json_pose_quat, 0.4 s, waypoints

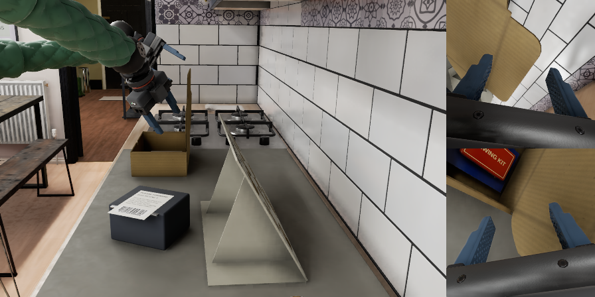R 736 -76 170, 40 40 -82, 54 63 57, 68. L 747 118 285, 82 -36 -44, 52 15 84, 68. Base. Camera 826 -1185 414, 5 96 -28, 100 -5 1
{"right": {"position": [0.736, -0.076, 0.170], "rotation": [0.122, 0.337, 0.893, 0.271], "gripper": 0.068}, "left": {"position": [0.747, 0.118, 0.285], "rotation": [0.487, 0.620, 0.579, 0.207], "gripper": 0.068}, "base": [0.000, 0.000, 0.000]}

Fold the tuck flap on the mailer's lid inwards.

{"right": {"position": [0.746, -0.119, 0.197], "rotation": [0.174, 0.476, 0.769, 0.389]}, "left": {"position": [0.752, 0.061, 0.307]}}
